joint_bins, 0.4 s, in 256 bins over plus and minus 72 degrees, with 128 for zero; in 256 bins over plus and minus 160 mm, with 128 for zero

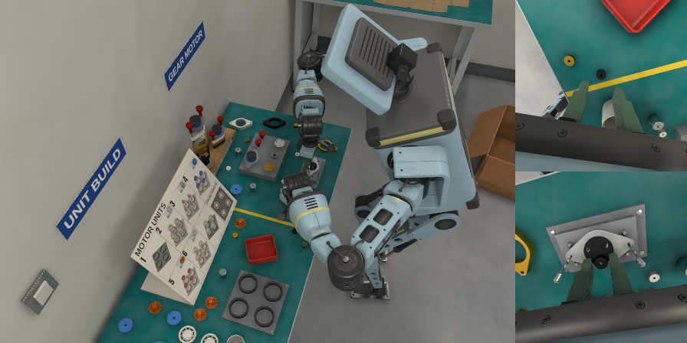R joints 103 18 -91 117 77 -92 111, 362 -18 55, 0 -1 -100, 21 98 -1, 24. L joints 106 62 -88 129 82 -88 -65, 391 263 83, 0 0 -100, 75 -67 0, 34. Torso joints 407. Base. Camera 364 1060 1395, 11 -60 -79, -99 -13 -4

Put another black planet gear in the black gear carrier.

132 128 130 129 133 127 129 55 124 127 126 127 123 131 128 80 128 128 128 128
